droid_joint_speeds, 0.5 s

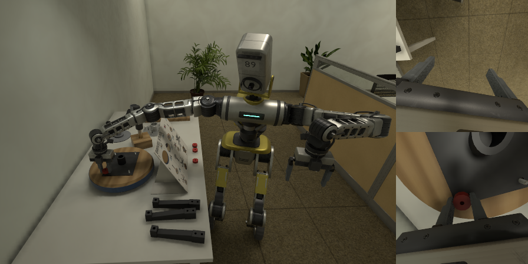R joints 65 77 -81 36 -81 77 126, 324 -711 86, 0 0 -100, -20 98 0, 33. L joints 112 50 -94 106 107 -98 57, 414 208 304, 0 0 -100, 0 100 0, 110. Torso joints 318. Base. Camera 1069 -39 839, -84 -19 -51, -23 97 1

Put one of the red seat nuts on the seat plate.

[0.00, -0.01, 0.01, 0.00, -0.02, 0.00, 0.97, 0.75, 0.00, 0.00, 0.00, 0.00, 0.00, 0.00, 0.00, 0.00, 0.000, 0.000, 0.000, 0.000]
